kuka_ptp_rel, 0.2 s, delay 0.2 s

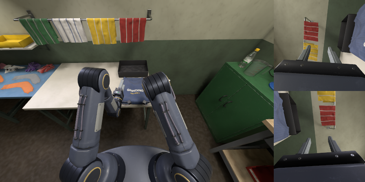R joints -38 65 -40 121 7 -93 -76, 575 -107 1060, 96 19 18, -19 0 98, 55. L joints -23 57 -23 122 -2 -94 -93, 575 107 1063, 96 -19 19, 19 0 -98, 55. Torso joints 568. Base. Head 0 49. Camera 51 0 1579, 66 0 -75, 0 -100 0

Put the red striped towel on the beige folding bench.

R: PTP_REL {A1 2.25, A2 2.06, A3 -0.53, A4 -8.69, A5 0.97, A6 -0.78, A7 -0.75}
L: PTP_REL {A1 1.42, A2 3.13, A3 -0.52, A4 -9.04, A5 -0.43, A6 -1.48, A7 0.03}
